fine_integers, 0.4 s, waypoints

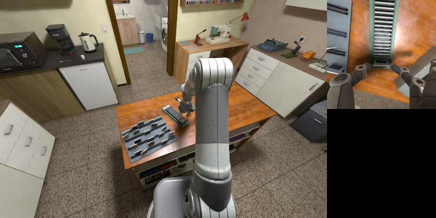R 620 -54 85, 3 -3 -100, 58 -81 4, 55, tips 0 -40 176, 30 125 157, 0 39 178, -30 125 157. Camera 20 151 832, 68 -5 -73, -7 -100 0
61999,-5439,8483,29563,9447,307,5549,0,-4027,17629,3034,12512,15650,0,3852,17835,-3034,12512,15650

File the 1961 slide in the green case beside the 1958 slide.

61977,-1679,10308,29639,9068,297,5585,0,-4113,17635,3034,12557,15605,0,3894,17828,-3034,12557,15605
